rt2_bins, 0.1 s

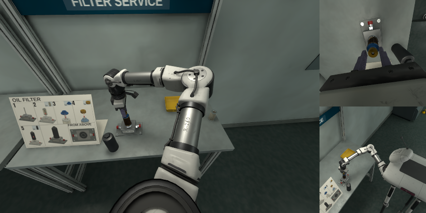R 732 153 164, 0 -1 -100, -100 -6 0, 35. Base. Head -5 44. Camera 251 -7 667, 71 -6 -70, -9 -100 0

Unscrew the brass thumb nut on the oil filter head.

0 128 128 128 128 128 128 255 128 128 128 128 128
